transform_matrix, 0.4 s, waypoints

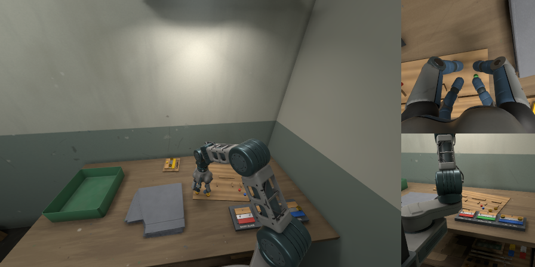R 541 80 75, -1 0 -100, 90 44 -1, 34, tips 0 -27 157, 27 0 157, 0 26 157, -27 0 158. Base. Camera 29 152 773, 85 -10 -52, -12 -99 0
matrix: -0.436 0.900 -0.007 0.541 0.900 0.436 -0.001 0.080 0.002 -0.007 -1.000 0.075; gripper: 0.034; thumb: 0.000 -0.027 0.157; index: 0.027 0.000 0.157; middle: 0.000 0.026 0.157; ring: -0.027 0.000 0.158
base: 0.000 0.000 0.000

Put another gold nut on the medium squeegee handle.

matrix: -0.513 0.858 0.002 0.553 0.858 0.513 -0.002 0.111 -0.003 0.000 -1.000 0.059; middle: 0.000 0.027 0.157
